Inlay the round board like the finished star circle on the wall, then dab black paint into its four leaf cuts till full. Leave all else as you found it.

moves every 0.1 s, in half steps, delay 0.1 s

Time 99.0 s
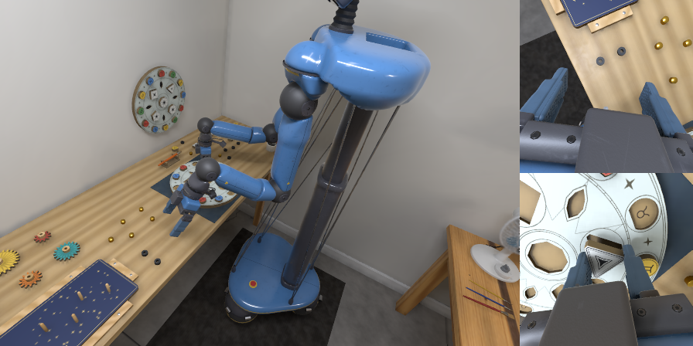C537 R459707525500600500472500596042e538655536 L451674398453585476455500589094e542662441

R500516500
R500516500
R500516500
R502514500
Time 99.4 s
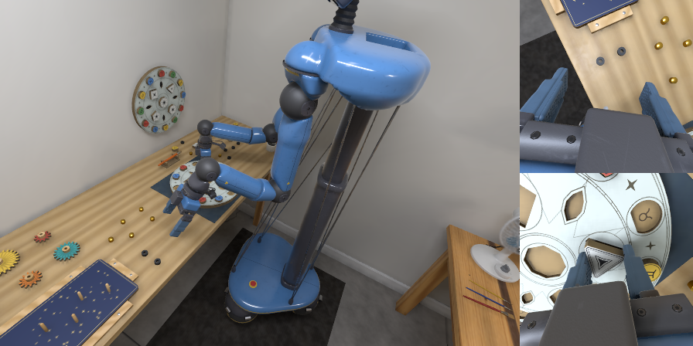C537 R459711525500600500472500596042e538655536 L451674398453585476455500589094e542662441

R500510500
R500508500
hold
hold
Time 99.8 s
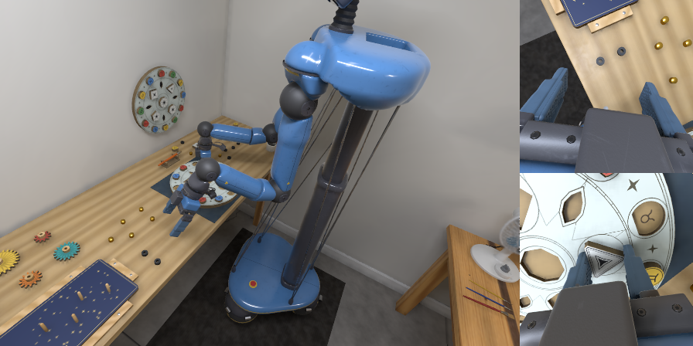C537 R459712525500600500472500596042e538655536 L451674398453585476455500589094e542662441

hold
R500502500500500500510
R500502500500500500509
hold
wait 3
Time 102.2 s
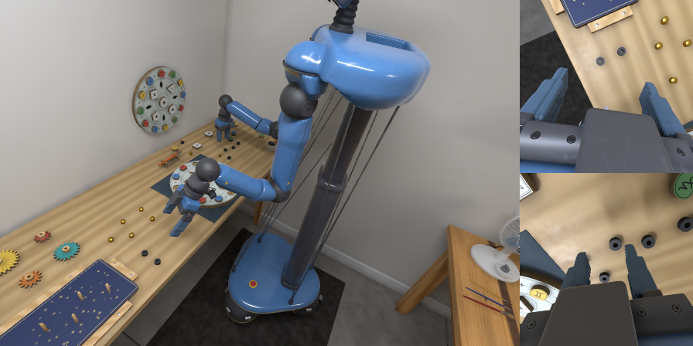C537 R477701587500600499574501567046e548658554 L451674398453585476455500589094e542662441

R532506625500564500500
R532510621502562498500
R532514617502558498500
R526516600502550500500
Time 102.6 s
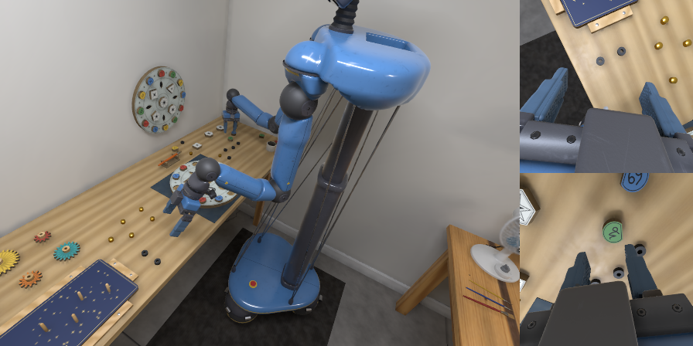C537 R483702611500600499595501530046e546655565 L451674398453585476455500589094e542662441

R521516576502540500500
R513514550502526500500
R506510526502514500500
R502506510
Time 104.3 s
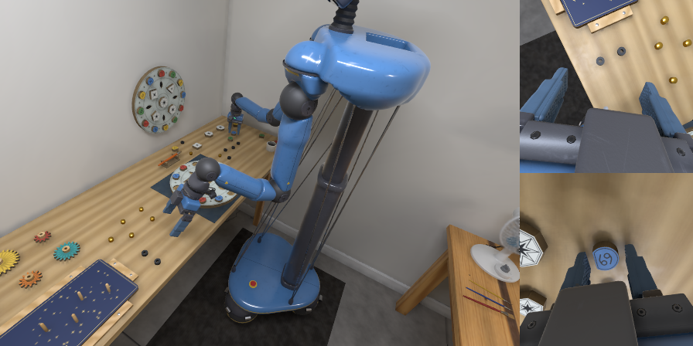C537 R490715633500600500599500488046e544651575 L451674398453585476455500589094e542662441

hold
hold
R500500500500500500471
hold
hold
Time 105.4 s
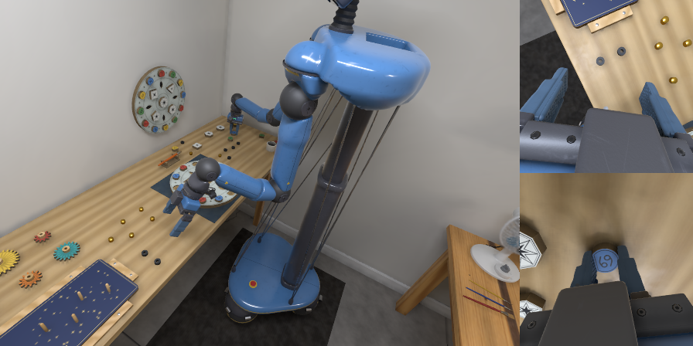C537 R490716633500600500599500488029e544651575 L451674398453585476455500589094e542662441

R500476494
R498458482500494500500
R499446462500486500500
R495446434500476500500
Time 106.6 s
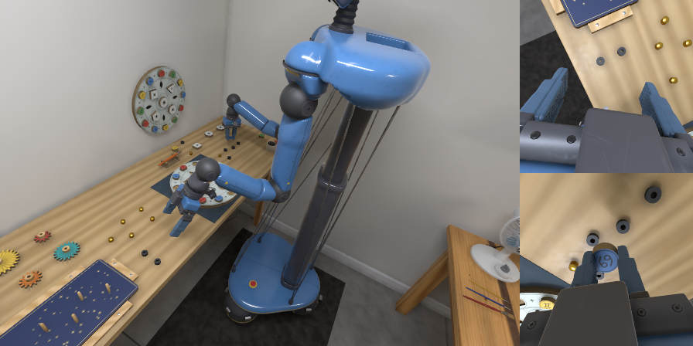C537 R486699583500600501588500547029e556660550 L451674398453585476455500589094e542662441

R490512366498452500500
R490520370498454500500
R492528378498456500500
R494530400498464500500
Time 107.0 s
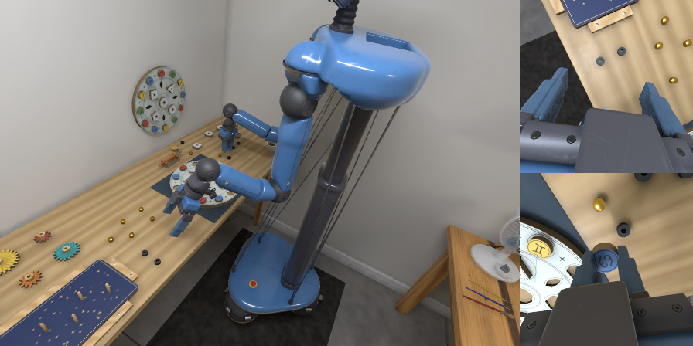C537 R484701554500600501566499575029e561661544 L451674398453585476455500589094e542662441

R495528424498474500500
R497524454498484500500
R496516478500492500500
R498510492
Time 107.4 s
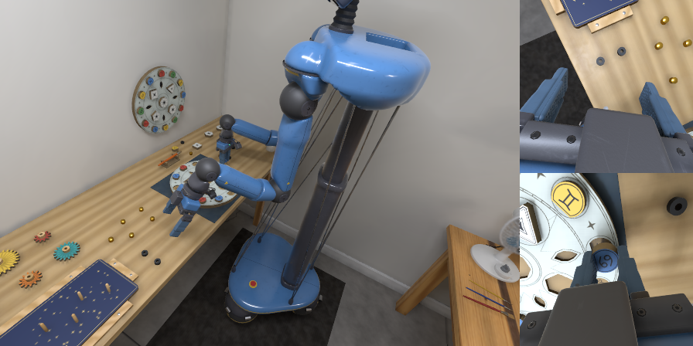C537 R483707537500600500549500587029e562662541 L451674398453585476455500589094e542662441

hold
hold
hold
R500506500
R500512500
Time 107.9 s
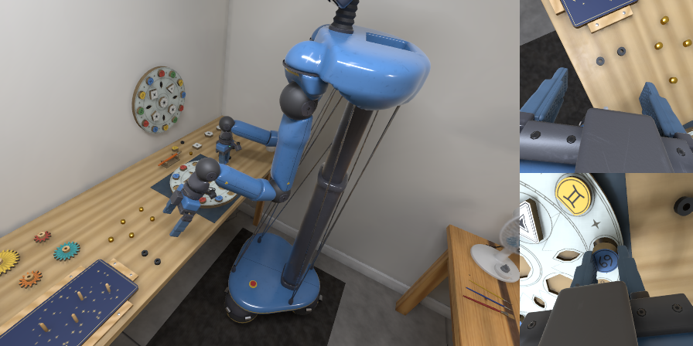C537 R483708536500600500548499588029e561662541 L451674398453585476455500589094e542662441

R500516500
R500516500498500502500
R500516500
R502514500500500500500
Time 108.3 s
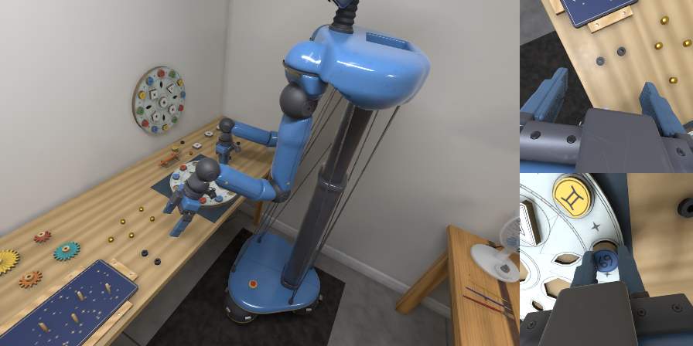C537 R483710536500600500548500588029e562662541 L451674398453585476455500589094e542662441

R502510500
R500508500
R500506500
hold
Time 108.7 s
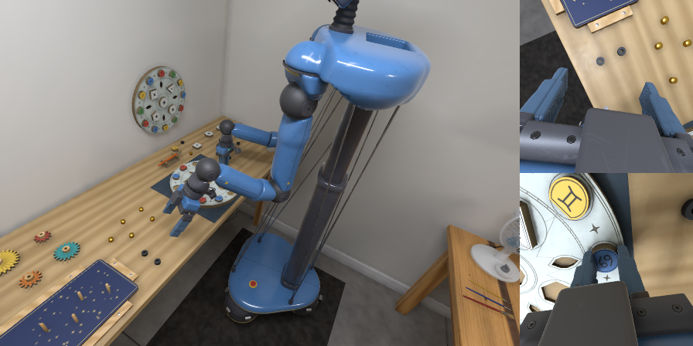C537 R483712536500600500548500588029e562662541 L451674398453585476455500589094e542662441

hold
R500502500500500500516
hold
hold
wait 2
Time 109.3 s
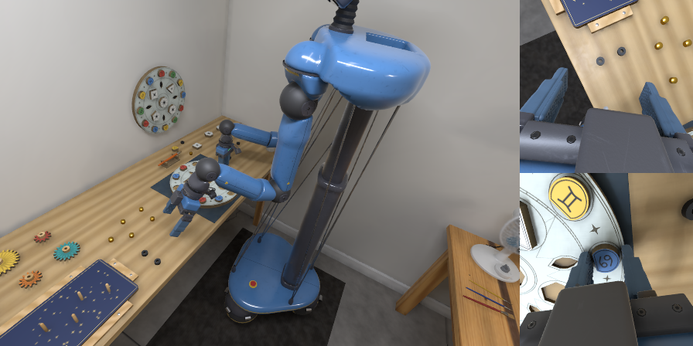C537 R483712536500600500548500588039e562662541 L451674398453585476455500589094e542662441

hold
R500498500
R500492500
R500482500
R500470500
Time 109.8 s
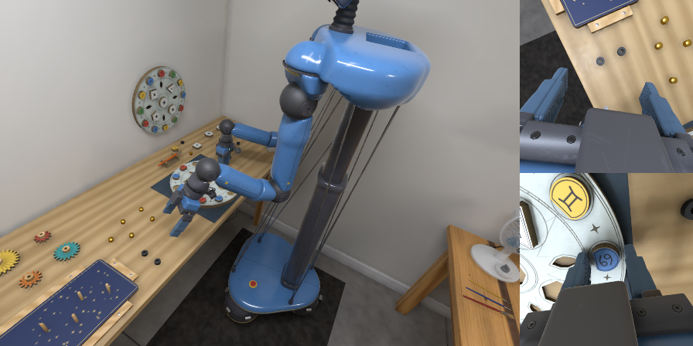C537 R483711536500600500548500588045e562662541 L451674398453585476455500589094e542662441

R500464500
R500464500
R500468500
R500476500
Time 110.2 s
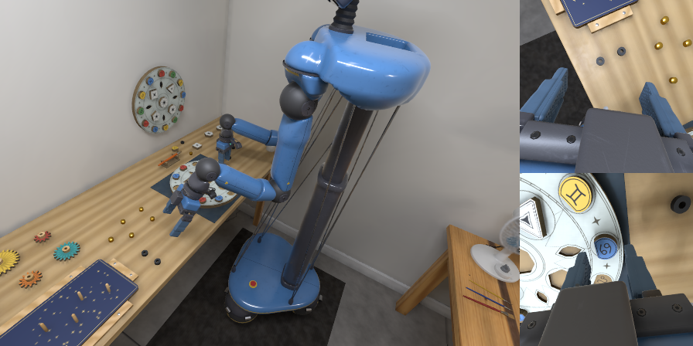C537 R483704536500600500548500588045e561661541 L451674398453585476455500589094e542662441

R500488500
hold
hold
hold
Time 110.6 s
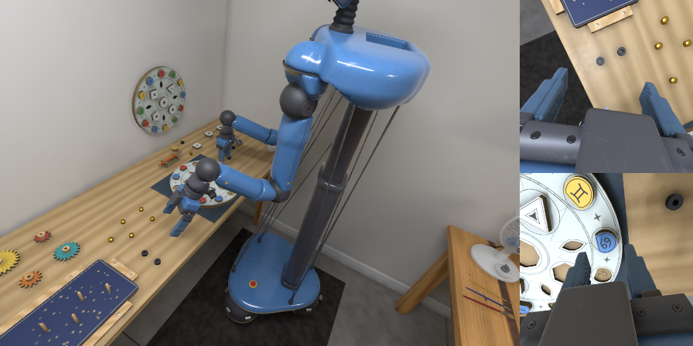C537 R483700536500600500548500588045e560661541 L451674398453585476455500589094e542662441

B500499503
B500498513
B499497528
B499495542
B499494553
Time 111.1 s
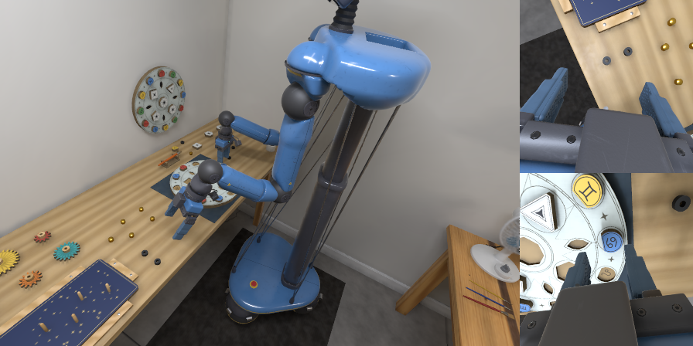C537 R481700533500600500544500590045e558661541 L455674393455585474451500587094e544662440

B499493562
B498492568
B498491571
B498492571
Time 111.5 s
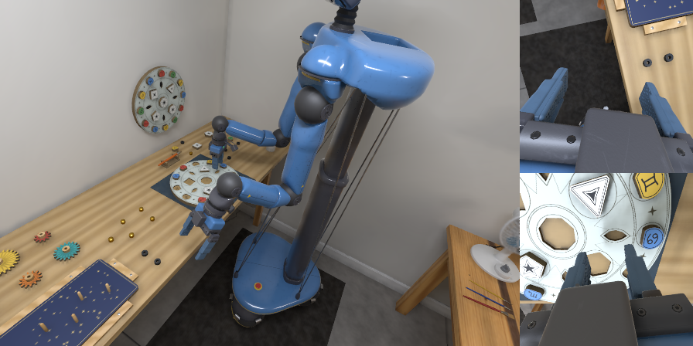C537 R476700519500600500530500595045e550661539 L472674378459585468438500579094e554662438

B499492568
B499493561
B499494553
B499496541
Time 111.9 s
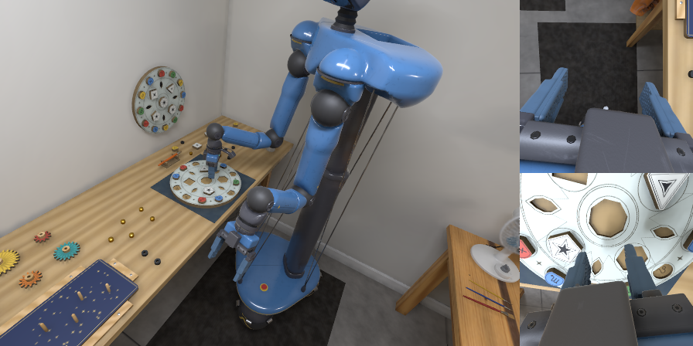C537 R472700499500600500507500600045e540661536 L502674360468585459422500562094e566662438

B499497528
B500498513
hold
hold
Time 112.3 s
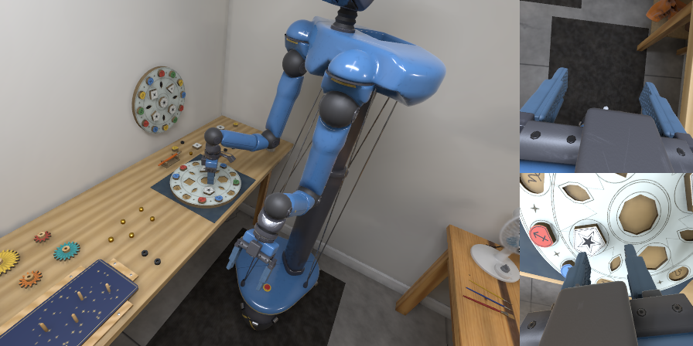C537 R472700490500600500498500600045e537661534 L514674355471585456416500555094e571662438

hold
hold
hold
R500502504500500500512
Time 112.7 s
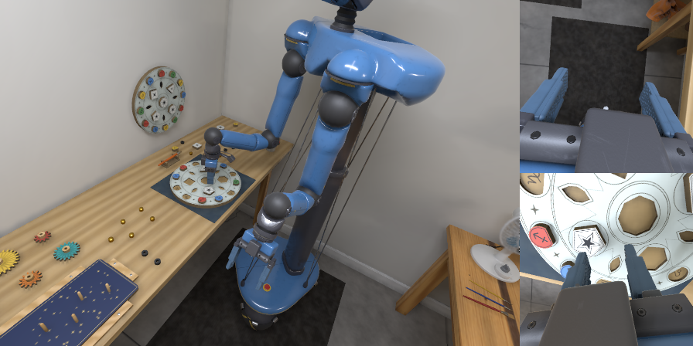C537 R472700491500600500498500600045e537661534 L514674355472585456416500555094e571662438

R496502514500502500500
R487502532500506500500
R481502554500510500500
R473502578500514500500
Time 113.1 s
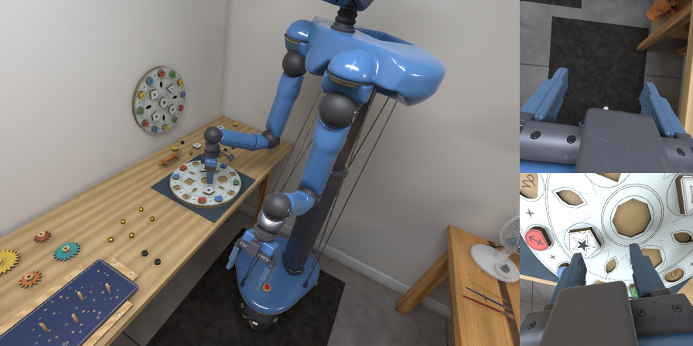C537 R471700494500600500500500600057e537661535 L514674355471585456416500555094e571662438

R464502597500516500500
R460502611500518500500
R458504617502520500500
R456504621502522500500
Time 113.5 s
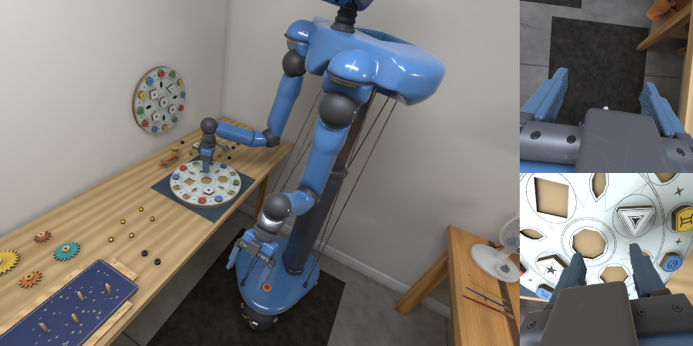C537 R464700514500600499512501599057e537662538 L514674355471585456416500555094e571662438

R456502621502520500500
R456502619502520502500
R456504619502520502500
R456510619502520500500
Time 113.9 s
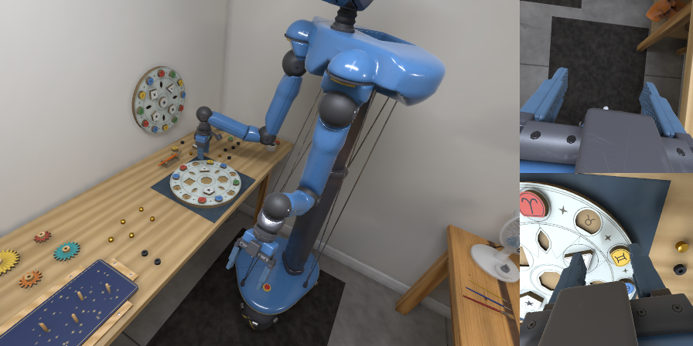C537 R454700541500600499527501596057e532661542 L514674355471585456416500555094e571662438

R456518619502520500500
R458526615502520500500
R460532605502518500500
R469536583500514502500
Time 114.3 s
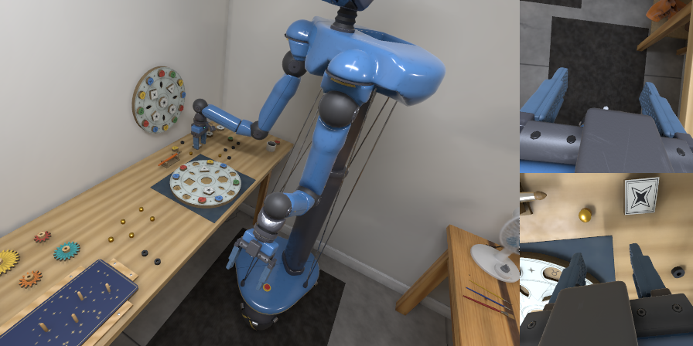C537 R446703564500600499540501592057e522658549 L514674355471585456416500555094e571662438

R477534562500512502500
R485526536
R494518518502502500500
R498510506
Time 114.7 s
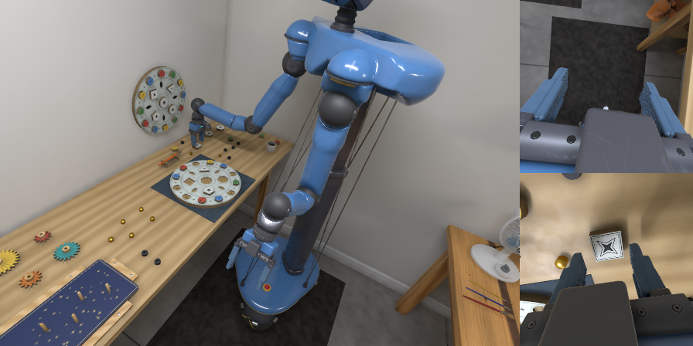C537 R440710581500600499549501587057e515655554 L514674355471585456416500555094e571662438

hold
hold
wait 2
R498502498
hold
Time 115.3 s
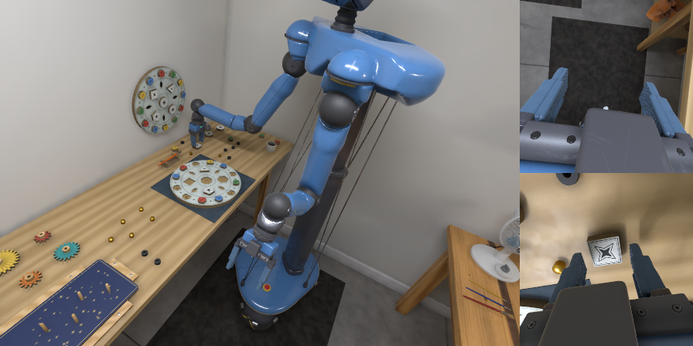C537 R440712582500600499549500587057e515655554 L514674355472585456416500555094e571662438

hold
hold
R500508500
R500514500
R500518500
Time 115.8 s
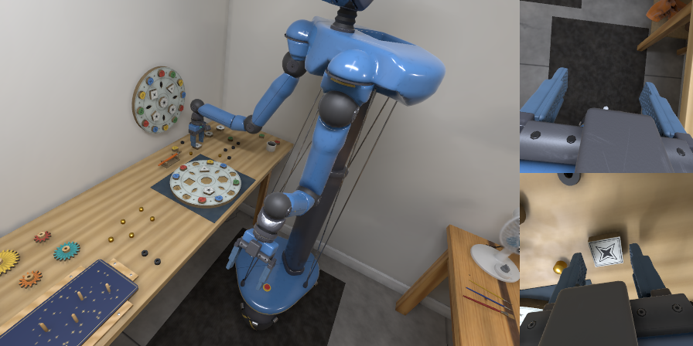C537 R440712581500600499549500587057e515655554 L514674355472585456416500555094e571662438

R500520498
R500518498
R498512500
R500506500
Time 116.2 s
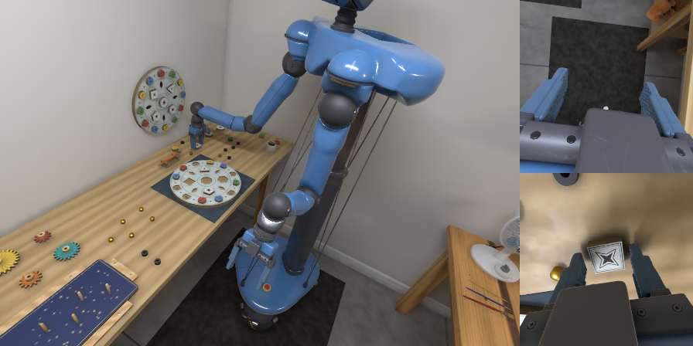C537 R440715581500600499549500587057e515655554 L514674355472585456416500555094e571662438

R500504500
R500502500500502500469
R500502500
hold
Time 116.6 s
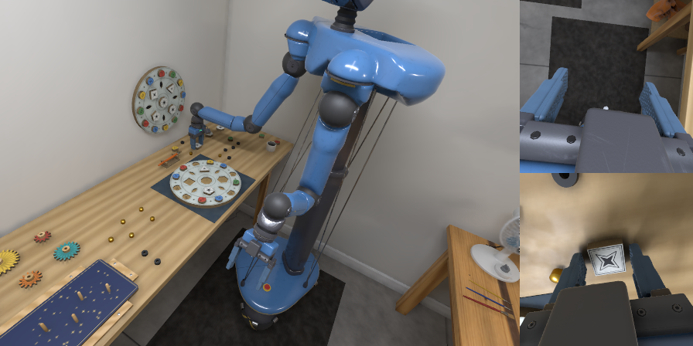C537 R439716581500600499550500587057e514655554 L514674355472585456416500555094e571662438

hold
hold
hold
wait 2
R500492500
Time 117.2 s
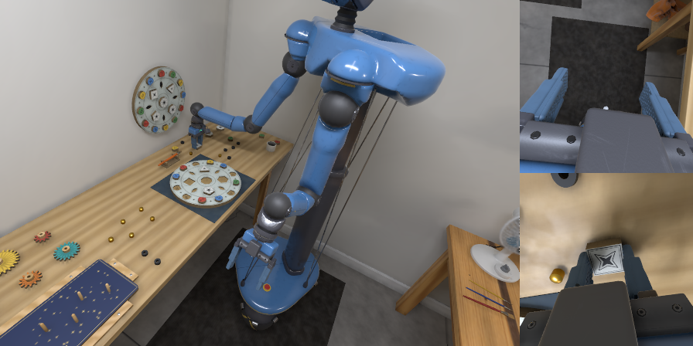C537 R439716581500600500550500587040e514655554 L514674355472585456416500555094e571662438

R500478498
R502464486
R502452472
R505448448
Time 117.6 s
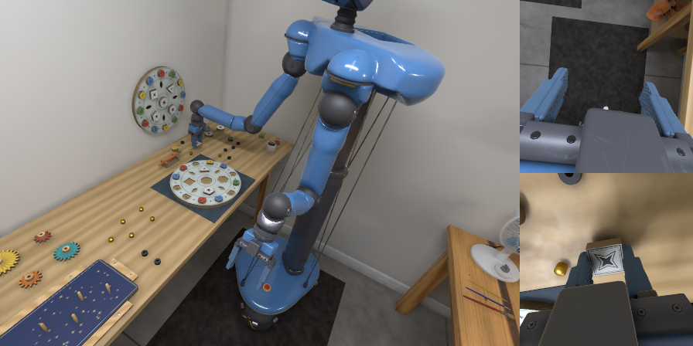C537 R439712580500600499550500587040e515655554 L514674355472585456416500555094e571662438

R507452426500498500500
R508466404
R508478388
R510492380
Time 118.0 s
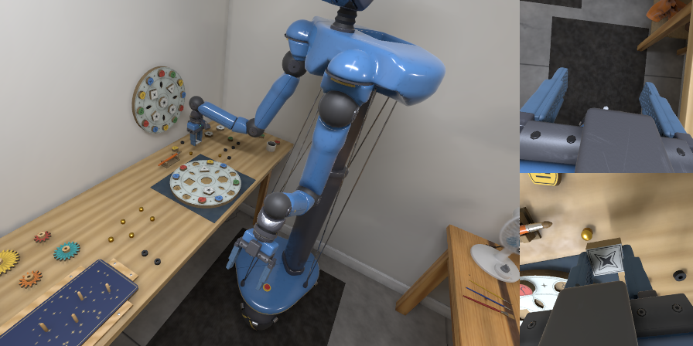C537 R441701565499600500549500587040e518657548 L514674355472585456416500555094e571662438

R510500378
R510504380498498500500
R508504380
R508510378
